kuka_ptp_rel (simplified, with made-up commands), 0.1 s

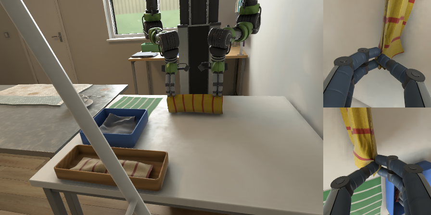R joints -24 -18 110 7 -107 25, 341 -112 110, 39 1 -92, 92 1 39, 0, tips 0 -6 144, 12 5 145, -12 6 146. L joints -28 -17 109 9 -107 29, 340 94 111, 39 -1 -92, -92 -1 -39, 0, tips 0 8 145, 12 -4 146, -12 -3 146. Torso joints 777. Base. Camera 1213 40 451, -88 -21 -42, -19 98 -7

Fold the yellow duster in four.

R: PTP_REL {A1 0.72, A2 1.86, A3 -2.17, A4 0.15, A5 -0.92, A6 -0.64}
R: GRIP(0.3)
L: PTP_REL {A1 0.96, A2 1.48, A3 -1.70, A4 0.14, A5 -0.60, A6 -0.92}
